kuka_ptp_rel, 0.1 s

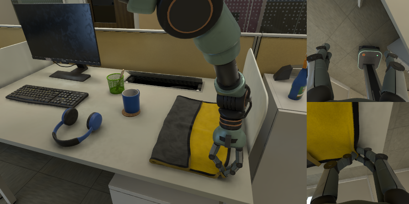R joints -62 65 53 116 -44 79, -51 -698 777, -21 10 -97, -77 -63 10, 0, tips 0 -11 144, 12 4 146, -12 3 146. L joints 25 0 81 0 -106 90, 544 237 892, 0 0 -100, 0 -100 0, 126, tips 0 75 145, 12 -74 147, -12 -74 147. Torso joints 797. Camera -318 -329 1272, 77 -37 -52, -45 -89 -3

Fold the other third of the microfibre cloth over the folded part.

R: PTP_REL {A1 -0.37, A2 1.57, A3 -0.27, A4 0.39, A5 -3.42, A6 0.76}
R: SET_thumb({thumb_x 0.0, thumb_y -4.0, thumb_z 4.0})
R: SET_index({index_x 0.0, index_y 3.8, index_z 2.8})
R: SET_middle({middle_x 0.0, middle_y 4.4, middle_z 2.7})
L: PTP_REL {A1 -0.05, A2 0.05, A3 0.09, A4 0.07, A5 -0.02, A6 0.00}
